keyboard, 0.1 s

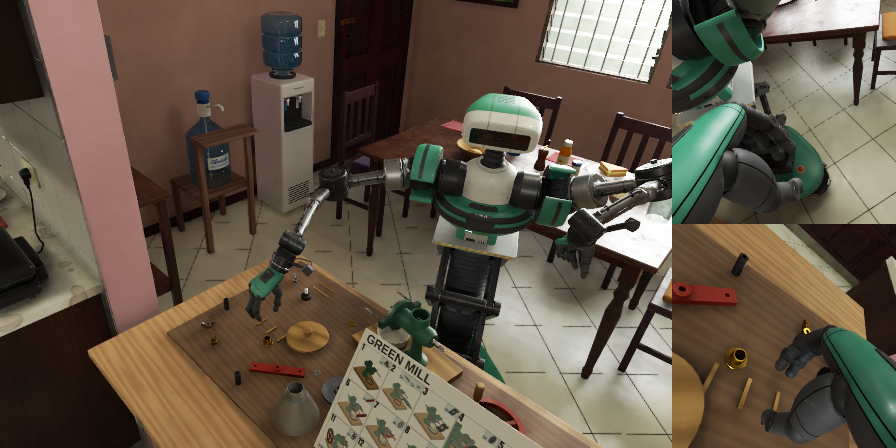R -165 955 1058, 0 100 2, -78 1 -63, 43, tips 15 18 125, 24 76 125, 7 76 125, -10 40 66, -22 40 58. L 670 731 1010, 29 96 -6, -13 -3 -99, 26, tips 15 -26 125, 24 -67 125, 6 -67 125, -10 -40 66, -21 -39 59. Base. Camera 1026, 2 52 85, 100 -4 0

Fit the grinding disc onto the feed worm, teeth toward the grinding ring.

R> d4 r1 s1 L> x1
